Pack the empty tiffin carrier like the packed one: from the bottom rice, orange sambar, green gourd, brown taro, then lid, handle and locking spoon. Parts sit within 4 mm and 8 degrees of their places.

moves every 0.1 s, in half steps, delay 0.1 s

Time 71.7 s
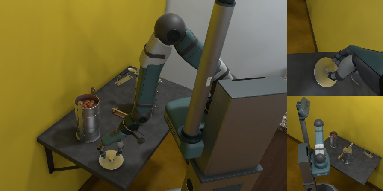C537 R486730449501600500401500483040t514519625i521574626m504574625e526589460

R501526502
R500516500
hold
hold
hold
Rt501506500i500494500m500495500
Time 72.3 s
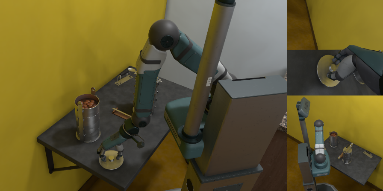C537 R485733449500600500401500483040t514519625i521574626m504574625e523592459

hold
Rt500506500i500494500m500495500
Rt500505500i500494500m500495500
Rt500505500i500494500m500495500
Rt500505500i500494500m500495500
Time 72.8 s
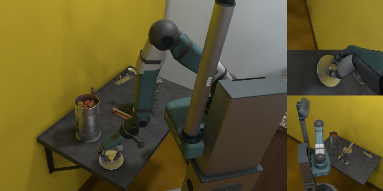C537 R486733449500600500401500483022t515528625i521564626m504565625e523592459

Rt500505500i500494500m500495500
Rt500502500i500494500m500495500
Ri500498499m500499500
Rt501508498i500495498m500499499
Rt501515496i499493497m500498499
Rt502518494i499490496m500496498
hold
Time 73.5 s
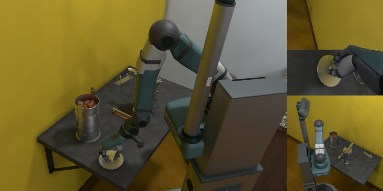C537 R486733449500600500401500483016t515531625i521561625m504563625e523592459

Ri500489497m501494498
Rt501511497i500492498m501495498
hold
hold
hold
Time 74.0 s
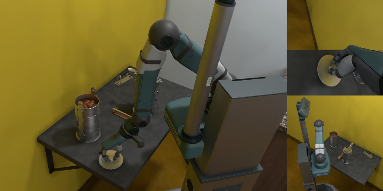C537 R486733449500600500401500483016t515531624i522560626m504563625e523592459

hold
hold
R501488502
R499468503
R496440505501502502500
R490418510498504501500
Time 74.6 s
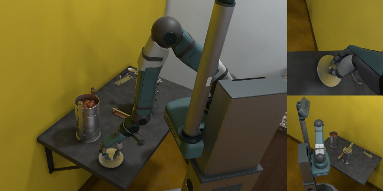C537 R485726449500600500401500484016t515531624i522560626m504563625e528587460

R487400517498508501500t501513496i499491497
R482388524497510502500t501515496i499490497
R481382527497512502500t502516495i499489496m500494498
R477380529497512502500
R475382533497514502500
